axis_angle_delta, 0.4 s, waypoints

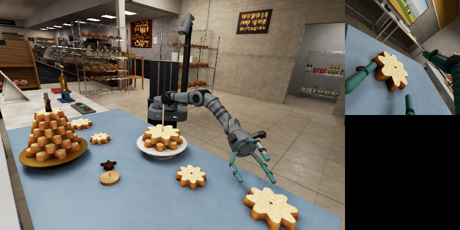R 877 396 873, 98 7 -17, 17 3 98, 123. Camera 1381 80 1249, -94 0 -33, -2 100 6

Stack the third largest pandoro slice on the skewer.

position: 2.2 0.1 -3.2; rotation: 0.13 -0.04 0.99 0.5; gripper: 10.8
